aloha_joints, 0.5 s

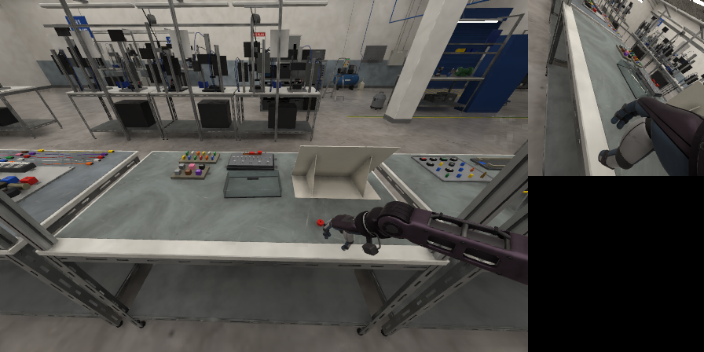R joints 85 93 -101 122 77 -39 8, 396 -320 120, 0 0 -100, 91 42 0, 42, tips 13 12 105, 20 67 105, 5 67 105, -8 34 55, -18 33 50. Torso joints 761. Base. Head -14 35. Camera 134 -25 599, 79 -20 -58, -25 -97 0
[1.477, 1.621, -1.764, 2.126, 1.339, -0.685, 0.134, 0.52, 0.013, 0.012, 0.105, 0.020, 0.067, 0.105, 0.005, 0.067, 0.105, -0.008, 0.034, 0.055, -0.018, 0.033, 0.050, 0.761, 0.000, 0.000, 0.000, -0.251, 0.619]

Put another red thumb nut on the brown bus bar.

[1.437, 1.354, -1.719, 1.726, 1.233, -0.690, 0.422, 0.53, 0.013, 0.012, 0.105, 0.020, 0.067, 0.105, 0.005, 0.067, 0.106, -0.008, 0.034, 0.055, -0.017, 0.033, 0.050, 0.761, 0.000, 0.000, 0.000, -0.253, 0.619]
